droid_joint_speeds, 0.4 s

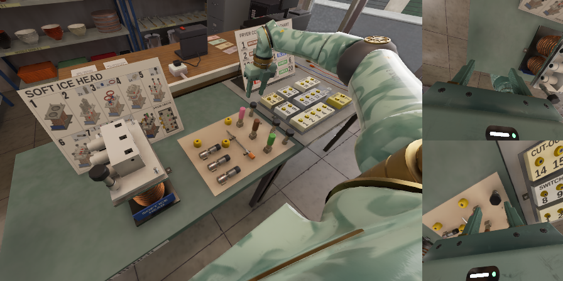R joints 100 59 -99 60 -116 101 -16, 547 -520 127, 0 1 -100, -25 -97 -1, 50. L joints 122 56 -98 107 -115 117 13, 467 276 270, 2 0 -100, 1 -100 0, 75. Torso joints 294. Base. Camera 149 -42 519, 54 -35 -76, -54 -84 0

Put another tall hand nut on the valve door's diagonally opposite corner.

[-0.01, -0.01, 0.00, -0.05, 0.01, -0.01, -0.03, 0.55, 0.00, 0.00, 0.00, 0.00, 0.00, 0.00, 0.00, 0.32, 0.000, 0.000, 0.000, 0.000]
